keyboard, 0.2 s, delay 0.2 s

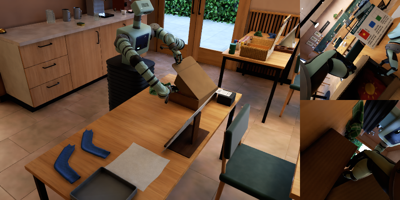R 235 860 1654, 91 24 34, -35 0 94, 14, tips 13 26 105, 17 52 106, 4 53 105. L 228 670 1727, 13 98 -15, -64 20 74, 0, tips 11 -37 102, 20 -40 105, 3 -42 105. Base. Camera 968, 1 50 87, 100 -2 0

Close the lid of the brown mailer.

-
